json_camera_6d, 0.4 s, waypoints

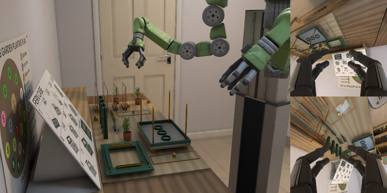R -70 -176 1566, -19 95 -26, 94 10 -33, 52, tips 18 -34 147, 18 34 146, -18 34 146, -18 -34 146. L 266 -36 914, -63 71 32, -19 26 -95, 52, tips 18 34 147, 18 -33 146, -18 -33 146, -18 34 146. Base. Camera 550, -1 -96 -27
{"right": {"position": [-0.070, -0.176, 1.566], "rotation": [0.285, 0.307, 0.908, 0.939, 0.101, -0.329], "gripper": 0.052, "thumb": [0.018, -0.034, 0.147], "index": [0.018, 0.034, 0.146], "middle": [-0.018, 0.034, 0.146], "ring": [-0.018, -0.034, 0.146]}, "left": {"position": [0.266, -0.036, 0.914], "rotation": [0.754, 0.656, 0.032, -0.190, 0.264, -0.946], "gripper": 0.052, "thumb": [0.018, 0.034, 0.147], "index": [0.018, -0.033, 0.146], "middle": [-0.018, -0.033, 0.146], "ring": [-0.018, 0.034, 0.146]}, "base": [0.000, 0.000, 0.000]}

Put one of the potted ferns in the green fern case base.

{"right": {"position": [-0.055, -0.115, 1.706], "rotation": [0.294, -0.125, 0.948, 0.955, 0.088, -0.284], "gripper": 0.052, "thumb": [0.018, -0.034, 0.147], "index": [0.018, 0.034, 0.146], "middle": [-0.018, 0.034, 0.146], "ring": [-0.018, -0.034, 0.146]}, "left": {"position": [0.265, -0.036, 0.915], "rotation": [0.754, 0.656, 0.032, -0.189, 0.263, -0.946], "gripper": 0.052, "thumb": [0.018, 0.034, 0.146], "index": [0.018, -0.034, 0.146], "middle": [-0.018, -0.034, 0.146], "ring": [-0.018, 0.034, 0.146]}, "base": [0.000, 0.000, 0.000]}
